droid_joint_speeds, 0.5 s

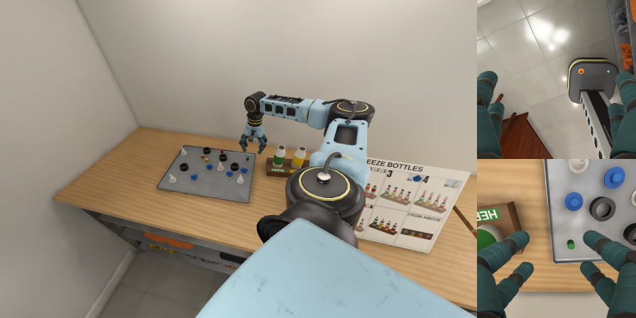R joints 76 94 -85 89 91 -81 -28, 376 -569 141, -1 -1 -100, 92 38 -1, 52, tips 19 -34 131, 19 34 131, -19 34 131, -19 -33 131. L joints 105 70 -94 103 -83 98 -57, 454 342 265, 0 0 -100, 0 -100 0, 112, tips 19 66 131, 19 -66 131, -19 -66 131, -19 66 131. Torso joints 781. Base. Head -54 44. Camera 100 -67 624, 42 -58 -70, -81 -58 0

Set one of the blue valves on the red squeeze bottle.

[-0.17, -0.16, -0.10, -0.08, -0.02, 0.27, 0.10, 0.53, 0.000, 0.000, 0.000, 0.000, 0.000, 0.000, 0.000, 0.000, 0.000, 0.000, 0.000, 0.000, 0.00, 0.00, 0.00, 0.01, 0.00, 0.00, 0.00, 0.00, 0.000, 0.000, 0.000, 0.000, 0.000, 0.000, 0.000, 0.000, 0.000, 0.000, 0.000, 0.000, 0.000, 0.000, 0.000, 0.000, 0.00, 0.00]
